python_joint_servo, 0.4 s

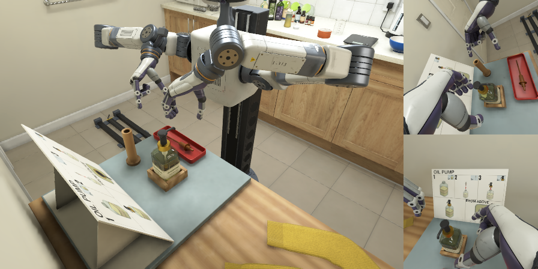R joints 102 31 -77 125 -117 74 -61, 464 57 264, 7 64 -76, 100 -9 1, 61, tips 15 -5 125, 15 99 125, 6 43 74, -10 40 66, -21 39 60. L joints -36 120 58 104 134 -67 -26, 473 227 294, 0 0 -100, -44 90 0, 56, tips 15 -11 124, 21 -83 125, 3 -82 125, -12 -82 122, -28 -84 109. Torso joints 577. Base. Camera 866 673 678, -56 -56 -61, -70 71 -1
right.servo_j([1.784, 0.545, -1.349, 2.181, -2.044, 1.289, -1.068])
right.gripper.move(0.061)
right.move_thumb(0.015, -0.005, 0.125)
right.move_index(0.015, 0.099, 0.125)
right.move_middle(0.006, 0.043, 0.074)
right.move_ring(-0.010, 0.040, 0.066)
right.move_little(-0.021, 0.039, 0.060)
left.servo_j([-0.625, 2.096, 1.019, 1.811, 2.334, -1.172, -0.457])
left.gripper.move(0.056)
left.move_thumb(0.015, -0.011, 0.124)
left.move_index(0.021, -0.083, 0.125)
left.move_middle(0.003, -0.082, 0.125)
left.move_ring(-0.012, -0.082, 0.122)
left.move_little(-0.028, -0.084, 0.109)
torso.move(0.577)
base.move(0.000, 0.000, 0.000)

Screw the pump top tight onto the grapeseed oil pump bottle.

finish()
